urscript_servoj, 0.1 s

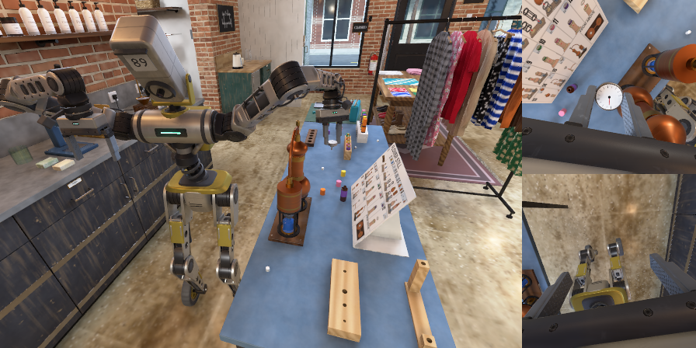R joints 133 41 -95 114 -50 98 -106, 314 -135 436, 0 0 -100, 0 -100 0, 110. L joints 141 37 57 107 65 87 -138, -6 580 352, 25 8 -97, 27 -96 -1, 37. Torso joints 454. Base. Camera 910 436 751, -85 -13 -51, -12 99 -4
servoj([2.3252, 0.7197, -1.6509, 1.9883, -0.8802, 1.7188, -1.8416]) # right
rq_move(0) # right
servoj([2.4617, 0.6528, 0.9982, 1.8719, 1.1259, 1.5208, -2.4075]) # left
rq_move(170) # left
set_torso([0.454])
set_base([0.000, 0.000, 0.0000])

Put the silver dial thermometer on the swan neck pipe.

servoj([2.5308, 0.6411, 0.8282, 1.8569, 1.0358, 1.6077, -2.4601]) # left
rq_move(193) # left
